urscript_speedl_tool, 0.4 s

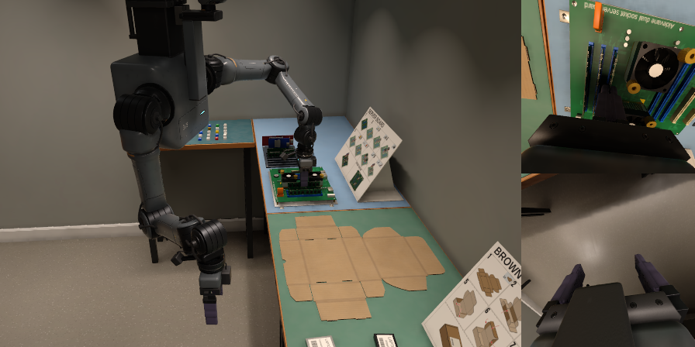R -128 798 852, 0 100 0, -4 0 -100, 94. L 167 837 1590, 1 100 0, -7 0 100, 2. Base. Camera 897, -1 45 90, 100 1 0

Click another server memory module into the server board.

speedl(in_tool([0.000, 0.000, 0.000, 0.00, 0.00, 0.00]), a=5) # right
rq_move(0) # right
speedl(in_tool([0.007, 0.002, 0.027, 0.00, 0.00, 0.00]), a=5) # left
rq_move(255) # left
set_base([0.000, 0.000, 0.000])
